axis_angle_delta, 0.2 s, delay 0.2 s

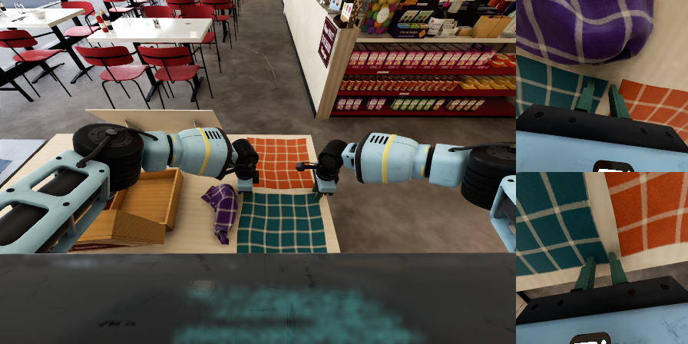R 486 -221 16, -1 0 -100, 100 -1 -1, 25. L 495 41 13, 1 0 -100, 100 -1 1, 26. Base. Head 0 52. Camera 108 0 622, 62 0 -78, 0 -100 0

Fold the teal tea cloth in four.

right position: 0.1 0.0 -0.4
left position: 0.0 0.0 -0.1; rotation: 0.04 -0.62 -0.78 0.1; gripper: 2.6
base: 0.0 0.0 0.0
head: -0.1 0.0
